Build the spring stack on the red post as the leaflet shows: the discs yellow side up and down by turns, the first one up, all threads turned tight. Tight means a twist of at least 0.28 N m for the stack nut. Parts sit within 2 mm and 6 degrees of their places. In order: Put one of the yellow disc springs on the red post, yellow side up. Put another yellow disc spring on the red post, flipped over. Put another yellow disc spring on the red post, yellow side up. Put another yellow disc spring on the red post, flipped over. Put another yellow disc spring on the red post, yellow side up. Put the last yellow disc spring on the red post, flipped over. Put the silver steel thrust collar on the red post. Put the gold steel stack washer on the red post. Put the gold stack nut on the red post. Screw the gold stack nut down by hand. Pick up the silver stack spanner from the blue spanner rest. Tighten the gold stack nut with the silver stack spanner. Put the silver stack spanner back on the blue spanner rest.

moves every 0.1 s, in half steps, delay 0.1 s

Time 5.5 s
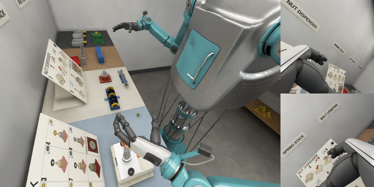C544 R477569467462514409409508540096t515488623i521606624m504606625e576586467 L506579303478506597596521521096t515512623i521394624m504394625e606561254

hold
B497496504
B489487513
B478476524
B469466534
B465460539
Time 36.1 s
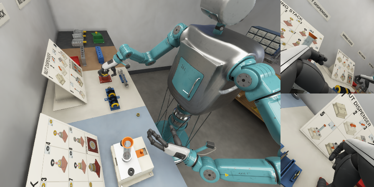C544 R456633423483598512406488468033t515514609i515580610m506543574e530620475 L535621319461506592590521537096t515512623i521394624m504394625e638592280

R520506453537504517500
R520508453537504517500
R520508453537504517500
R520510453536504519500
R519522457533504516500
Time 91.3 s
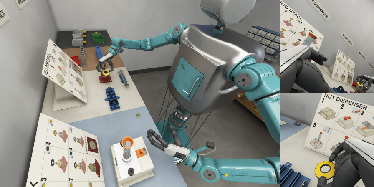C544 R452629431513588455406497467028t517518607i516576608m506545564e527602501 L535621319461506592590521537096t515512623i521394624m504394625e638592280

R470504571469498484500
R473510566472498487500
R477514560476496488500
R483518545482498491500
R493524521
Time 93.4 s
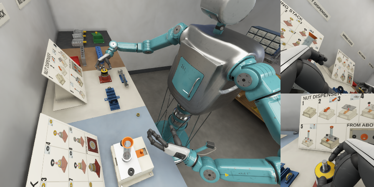C544 R445639449524568431406498465028t517518607i516576608m506545564e527605497 L535621319461506592590521537096t515512623i521394624m504394625e638592280

R500502500
R500502500
hold
hold
hold
R500504500t498504499
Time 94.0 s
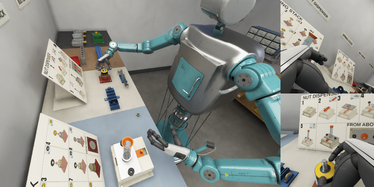C544 R445640449524568431406498465028t517518607i516576608m506545564e526606496 L535621319461506592590521537096t515512623i521394624m504394625e638592280

R500508500
R500512500
R500514500
R500510500
hold
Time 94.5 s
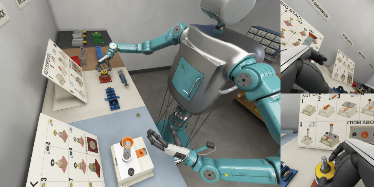C544 R445642449524568431406498465028t515518607i516576608m506545564e526606496 L535621319461506592590521537096t515512623i521394624m504394625e638592280

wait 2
Rt501503499i501496499
Rt500501500i500499500
Rt500499500i500501500
hold
Rt499498501i500503500
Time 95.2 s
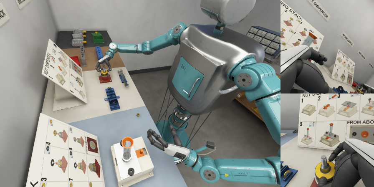C544 R445642449524568431406498465028t515517607i516576608m506545564e526606496 L535621319461506592590521537096t515512623i521394624m504394625e638592280

Rt499497502i499503502
Rt499496502i499503502m500500501
Rt500498501m500499505
R500496500m500499507
R500474500m500499507
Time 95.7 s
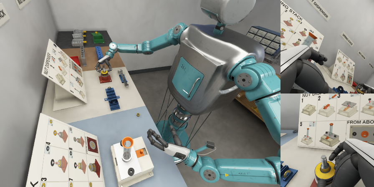C544 R445643449524568431406498465033t515514609i515580610m506544567e526606496 L535621319461506592590521537096t515512623i521394624m504394625e638592280

R500452498502500500500m500500505
R508444483511500505500
R514452467520502509500
R523470450528504513500m500500501
R525488442533504514500
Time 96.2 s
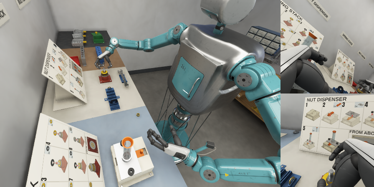C544 R447632444520576438406497466033t515514609i515580610m506544574e528603501 L535621319461506592590521537096t515512623i521394624m504394625e638592280

R526498438535504517500
R525502440535504517500
R528502439535504517500
R526502438535504517500
R524502438535504517500
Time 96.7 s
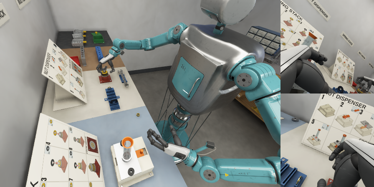C544 R453632430505593465406493468033t515514609i515580610m506543574e528602502 L535621319461506592590521537096t515512623i521394624m504394625e638592280

R523502440535504517500
R525502440537504517500
R525504440537504517500
R525504440537504517500
R525504440535504517500
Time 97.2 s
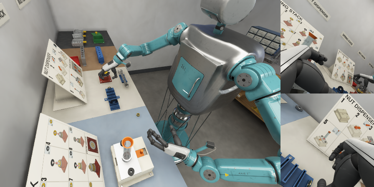C544 R459633415490599496406489468033t515514609i515580610m506543574e522607489 L535621319461506592590521537096t515512623i521394624m504394625e638592280

R523504440535504517500
R524506438537504517500
R526506438537504515500
R525506440537504515500
R525506440535504517500
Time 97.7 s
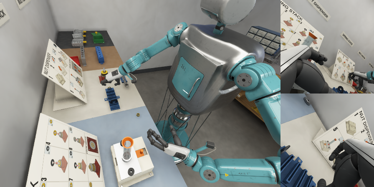C544 R465634401476593528407485468033t515514609i515580610m506543574e517611467 L535621319461506592590521537096t515512623i521394624m504394625e638592280

R525508440535504517500t501500500
R526510438535504517500
R523514442535504517500e504488408
R520528451530504514500
R515544465522502510500
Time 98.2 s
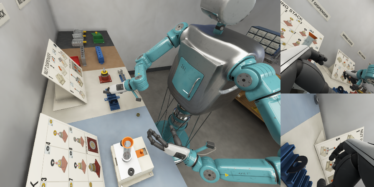C544 R471636387464575556408481466033t516514609i515580610m506543574e517610443 L535621319461506592590521537096t515512623i521394624m504394625e638592280

R509552480511500505500
R502548492
R500530500500500500500
hold
hold
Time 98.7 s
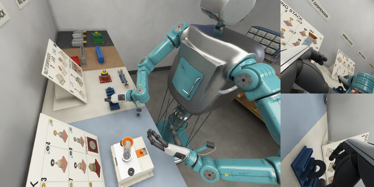C544 R472646384462569562408481465033t516514609i515580610m506543574e521611435 L535621319461506592590521537096t515512623i521394624m504394625e638592280

hold
hold
R500514498
R500528498
R500530498
R500524500
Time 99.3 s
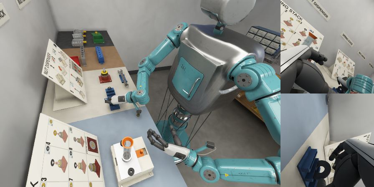C544 R472650383462569561408481465033t516514609i515580610m506543574e522612434 L535621319461506592590521537096t515512623i521394624m504394625e638592280

R500514500
hold
hold
Rt501503498i501497498
Rt501505498i501495498
Rt500500499
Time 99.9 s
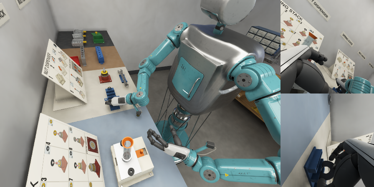C544 R472652383462569561408481465031t516514608i516578609m506543574e523613434 L535621319461506592590521537096t515512623i521394624m504394625e638592280

Ri500497499
Rt499499500
Rt500503499i501497499m500500499
Rt500502499i500498500m500500501
Rt500502500i500500501m500500501
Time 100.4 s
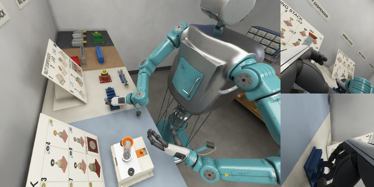C544 R472652383462569561408481465028t516516607i517574607m506543574e523613434 L535621319461506592590521537096t515512623i521394624m504394625e638592280

Ri500497499m500500499
Rt500503500i501496498m500500497
Rt500502500i501495498
R500492500t500504499i501494499m500500497
R500486500t500504498m500500497
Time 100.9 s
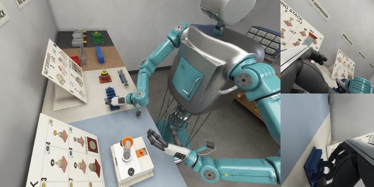C544 R472652383462569561408481465028t516516608i517574607m506543572e523613434 L535621319461506592590521537096t515512623i521394624m504394625e638592280

R500480500m500500497
R500478500498500500500m500500497
R497462503491500496500
R495448511482498491500m500500497e475488535
R489448526474496487500
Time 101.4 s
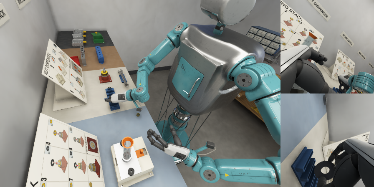C544 R472645383464573558408481466027t516517608i516575608m506544568e521612436 L535621318461506592590521537096t515512623i521394624m504394625e638592280

R481458543469496484500
R476470554466498481500m500501498
R475478560463498483500
R474484562463496483500
R474484562463496483500
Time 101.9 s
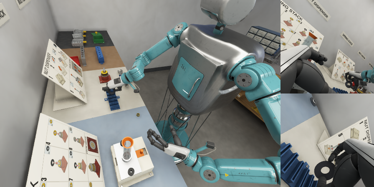C544 R467637395474591532406485468028t517517608i516575608m506545564e517611455 L535621318461506592590521537096t515512623i521394624m504394625e638592280

R474484562465496483500e506492590
R474486562465496483500e511488589
R474486562463496483500e516486586
R474486562463496483500
R474486562463496483500
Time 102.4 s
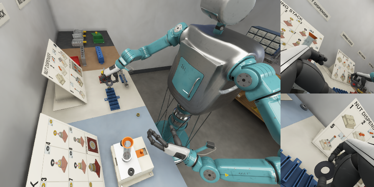C544 R461633409489599500406489468028t517517608i516575608m506545564e519610478 L535621319461506592590521537096t515512623i521394624m504394625e638592280

R472488561466498481500
R473488559466498481500
R475488560463496483500
R474490562463496483500
R474490564463496483500
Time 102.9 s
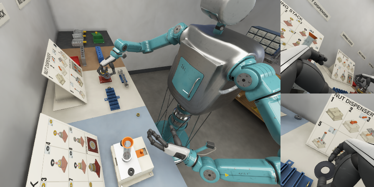C544 R455630424505595469405495468028t517517608i516575608m506545564e525605495 L535621318461506592590521537096t515512623i521394624m504394625e638592280

R474494564463496483500
R473496567463496483500
R472502569465498483500
R472508569469498484500
R474512564472496487500
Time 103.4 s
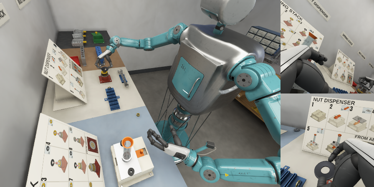C544 R448628440520579441406499466028t516517608i516575608m506545564e528602502 L535621319461506592590521537096t515512623i521394624m504394625e638592280

R478514554478496490500
R488520532487498495500
R497526512497500497500
R500526500
R500522498
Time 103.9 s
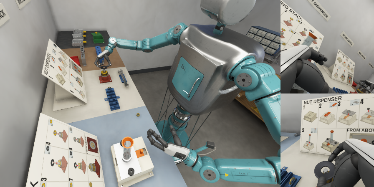C544 R445633449526568432406500465028t516517608i516575608m506545564e526603499 L535621319461506592590521537096t515512623i521394624m504394625e638592280

R500516500
R500512500t498503499i501493497
R500508500
R500506500
hold
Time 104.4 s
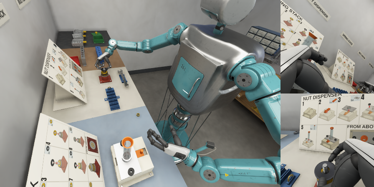C544 R445636449526569432406500465028t515516608i517574608m506545564e526604497 L535621319461506592590521537096t515512623i521394624m504394625e638592280

R500502500
hold
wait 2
R498502500502500499500
R497506497505500497500
R499506498505500497500
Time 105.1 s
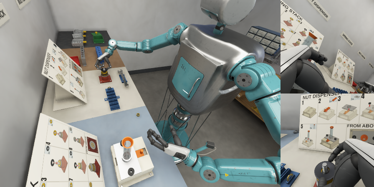C544 R445637449526569433406501465028t515516608i517574608m506545564e526604497 L535621319461506592590521537096t515512623i521394624m504394625e638592280

R500506500
R500506502
hold
R500502498
R500502500
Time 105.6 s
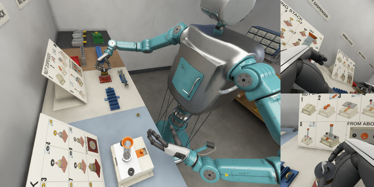C544 R444639449527570434406503465028t515516608i517574608m506545564e525604496 L535621319461506592590521537096t515512623i521394624m504394625e638592280

R500502500
hold
hold
R500508500
R500514500
R500512500t501504498i501494498
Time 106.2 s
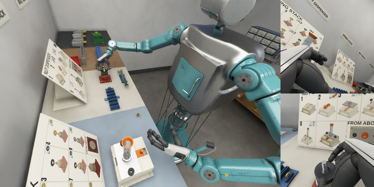C544 R445640449527570434406503465028t515516608i517574608m506545564e525604496 L535621319461506592590521537096t515512623i521394624m504394625e638592280

hold
hold
hold
R500500500t499503500i500495501
Rt501499507i499502510m500500502
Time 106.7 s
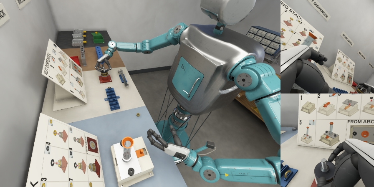C544 R445641449527570434406503465028t516516608i517574608m506545564e525605496 L535621319461506592590521537096t515512623i521394624m504394625e638592280

Rt499490514i498520516m500499505
Rt495480515i497528513m500499507
Rt496475508i500522506m500499508
Rt500482502
Rt503491499i501503500
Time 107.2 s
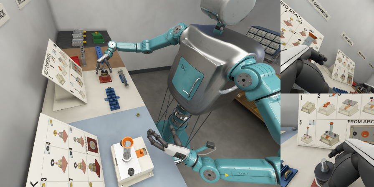C544 R445641449527570434406503465063t513494624i514602624m506543573e525605496 L535621319461506592590521537096t515512623i521394624m504394625e638592280

Rt502497499i500503499
Rt501498499
Rt500498500i500502500
hold
hold
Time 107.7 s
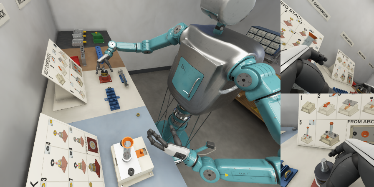C544 R445641449527570434406503465071t515488623i515604624m506543574e525605496 L535621319461506592590521537096t515512623i521394624m504394625e638592280

R500474500t500510502i500492502
R500448500t500516502i500486502
R503434505507498506500t500516501i500483501
R507440506514494510500t500511500i500488500
R510456511521490515500t500501500i500499500
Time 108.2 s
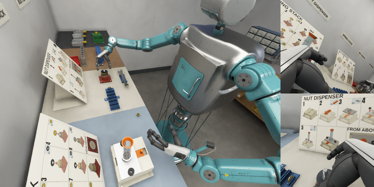C544 R445631449525573437407501464048t515503625i515589625m506543574e525602499 L535621319461506592590521537096t515512623i521394624m504394625e638592280

R511474513526488521500t500508500i500492500m500500498
R513486516529486524500t500503500i500497500m500501500
R515490516529486524500t500507500i501493500m500500498
R515492516529488524500t500499500i500502500m500500501
R513494516531488524500i500503500
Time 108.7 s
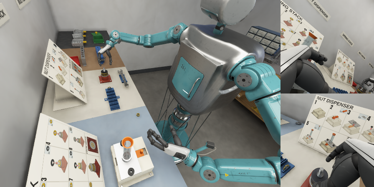C544 R448626454516590459412494453038t515510625i515582625m506544573e528597506 L535621319461506592590521537096t515512623i521394624m504394625e638592280

R513494516532486522500
R515494516530486522500e516472529
R515496514530486522500
R515494514529488524500
R515496514531488524500
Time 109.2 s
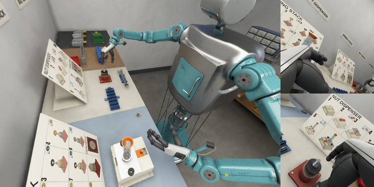C544 R451625459499599486420491441041t515508625i515586625m506543574e532591513 L535621319461506592590521537096t515512623i521394624m504394625e638592280

R515496516531488524500
R515496516530486522500
R515496516530486522500
R517498516531486524500
R517498516531488524500
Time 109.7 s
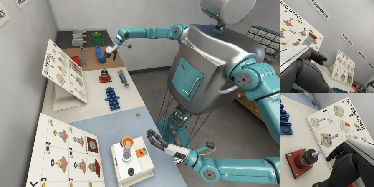C544 R453624464478597511429492430041t515508625i515586625m506543574e536584519 L535621319461506592590521537096t515512623i521394624m504394625e638592280

R515498516530488522500
R514498518530488522500
R514498518529486524500
R515498514528488521500
R511500507519492513500
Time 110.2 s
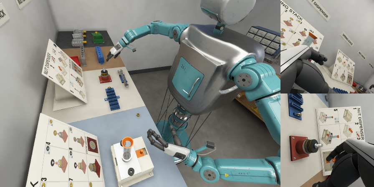C544 R456623469456584532439498421041t515508625i515586625m506543574e541574524 L535621319461506592590521537096t515512623i521394624m504394625e638592280

R503500503
hold
hold
hold
B500500503
B502500511
